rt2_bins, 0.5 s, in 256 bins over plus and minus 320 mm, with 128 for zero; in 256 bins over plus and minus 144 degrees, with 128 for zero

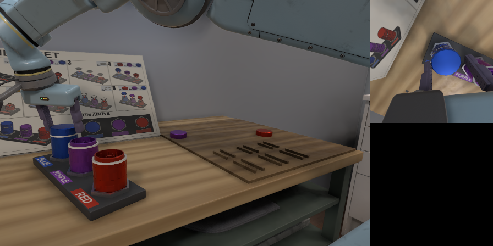R 647 411 87, 21 -19 -96, -66 -75 0, 60. Base. Camera 73 430 206, 83 -51 -21, -52 -85 2

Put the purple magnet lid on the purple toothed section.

0 128 128 134 128 128 128 44 128 128 128
